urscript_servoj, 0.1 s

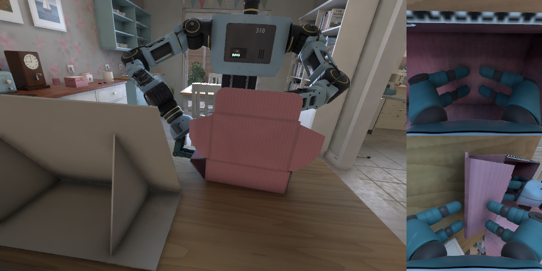R joints 31 60 -57 104 91 -44 -61, 453 -153 53, 21 64 -74, 2 75 66, 36, tips 19 -26 111, 19 26 111, -19 26 111, -19 -26 111. L joints 52 11 -76 72 53 -84 -40, 468 14 -5, 0 0 -100, 15 99 0, 13, tips 19 15 109, 19 -14 109, -19 -15 109, -19 15 109. Torso joints 757. Base. Camera 958 -128 323, -92 -4 -38, -7 100 5
servoj([0.5477, 1.0449, -0.9994, 1.8172, 1.5815, -0.7641, -1.0717]) # right
rq_move(172) # right
set_thumb([0.019, -0.026, 0.111]) # right
set_index([0.019, 0.026, 0.111]) # right
set_middle([-0.019, 0.026, 0.111]) # right
set_ring([-0.019, -0.026, 0.111]) # right
servoj([0.9161, 0.1860, -1.3227, 1.2568, 0.9276, -1.4647, -0.6991]) # left
rq_move(226) # left
set_thumb([0.019, 0.015, 0.109]) # left
set_index([0.019, -0.014, 0.109]) # left
set_middle([-0.019, -0.015, 0.109]) # left
set_ring([-0.019, 0.015, 0.109]) # left
set_torso([0.757])
set_base([0.000, 0.000, 0.0000])

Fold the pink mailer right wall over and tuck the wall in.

servoj([0.5622, 1.0467, -1.0389, 1.9467, 1.2505, -0.7095, -0.8240]) # right
set_index([0.019, 0.026, 0.110]) # right
set_ring([-0.019, -0.026, 0.110]) # right
servoj([0.9077, 0.1813, -1.3283, 1.2356, 0.9246, -1.4471, -0.7102]) # left
rq_move(208) # left
set_thumb([0.019, 0.019, 0.113]) # left
set_index([0.019, -0.018, 0.112]) # left
set_middle([-0.019, -0.018, 0.111]) # left
set_ring([-0.019, 0.017, 0.111]) # left
